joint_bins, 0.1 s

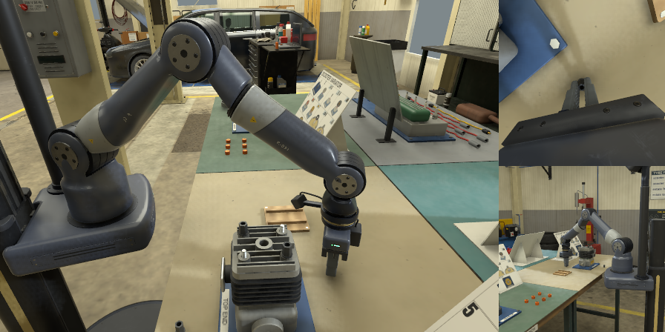R joints 33 60 63 0 57 1, 534 -309 18, -1 0 -100, 56 83 -1, 12. Torso joints 540. Base. Camera 243 -713 505, 25 86 -46, 96 -29 -3

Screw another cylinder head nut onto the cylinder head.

128 126 129 128 130 128 17 128 128 128 128
